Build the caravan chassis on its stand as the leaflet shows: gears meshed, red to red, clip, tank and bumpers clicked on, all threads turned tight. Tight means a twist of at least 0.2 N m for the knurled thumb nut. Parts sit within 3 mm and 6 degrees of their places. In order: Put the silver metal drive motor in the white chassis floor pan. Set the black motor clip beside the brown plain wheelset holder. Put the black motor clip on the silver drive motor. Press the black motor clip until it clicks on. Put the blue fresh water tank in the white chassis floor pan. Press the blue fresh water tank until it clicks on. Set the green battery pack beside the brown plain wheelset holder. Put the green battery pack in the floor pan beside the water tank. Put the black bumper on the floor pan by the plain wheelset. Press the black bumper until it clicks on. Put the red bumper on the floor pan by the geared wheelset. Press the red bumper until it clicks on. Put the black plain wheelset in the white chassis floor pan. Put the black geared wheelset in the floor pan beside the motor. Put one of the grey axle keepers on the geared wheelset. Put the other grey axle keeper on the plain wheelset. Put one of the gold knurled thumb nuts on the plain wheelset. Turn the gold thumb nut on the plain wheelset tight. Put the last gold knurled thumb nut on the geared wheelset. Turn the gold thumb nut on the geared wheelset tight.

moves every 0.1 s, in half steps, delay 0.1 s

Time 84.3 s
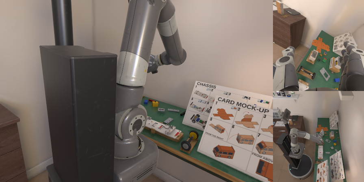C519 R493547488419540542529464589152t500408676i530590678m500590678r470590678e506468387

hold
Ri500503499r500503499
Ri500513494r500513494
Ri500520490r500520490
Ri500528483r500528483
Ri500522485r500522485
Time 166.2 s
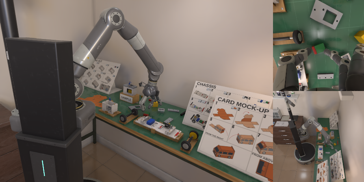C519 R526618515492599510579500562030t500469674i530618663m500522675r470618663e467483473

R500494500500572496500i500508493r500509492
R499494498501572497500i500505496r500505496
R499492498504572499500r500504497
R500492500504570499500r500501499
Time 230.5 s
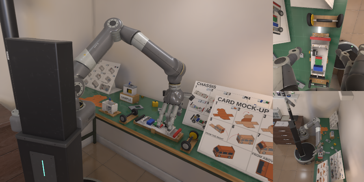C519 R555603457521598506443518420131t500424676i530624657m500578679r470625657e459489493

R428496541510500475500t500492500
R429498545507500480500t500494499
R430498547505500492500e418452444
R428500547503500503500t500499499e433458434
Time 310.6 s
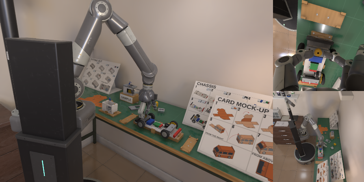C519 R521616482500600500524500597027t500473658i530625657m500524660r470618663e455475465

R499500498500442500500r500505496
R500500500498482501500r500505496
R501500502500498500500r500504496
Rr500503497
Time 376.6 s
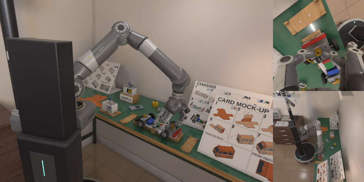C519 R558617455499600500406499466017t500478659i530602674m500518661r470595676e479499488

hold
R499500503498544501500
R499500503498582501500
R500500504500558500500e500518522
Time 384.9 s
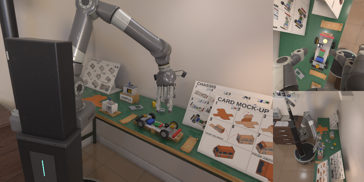C519 R552579460532594508459522411070t500452674i530625657m500546676r470624657e441472469

done
